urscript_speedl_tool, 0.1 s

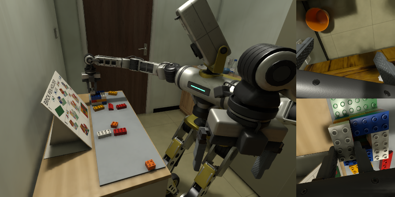R -345 432 968, 0 100 0, 92 0 39, 30. L 177 256 228, 0 100 0, 100 0 -10, 110. Base. Camera 1331, 3 43 90, 100 -6 0

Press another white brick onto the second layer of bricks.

speedl(in_tool([0.000, 0.000, 0.000, 0.00, 0.00, 0.00]), a=5) # right
rq_move(207) # right
speedl(in_tool([0.000, 0.000, 0.000, 0.00, 0.00, 0.00]), a=5) # left
rq_move(0) # left
set_base([0.000, 0.000, 0.00])
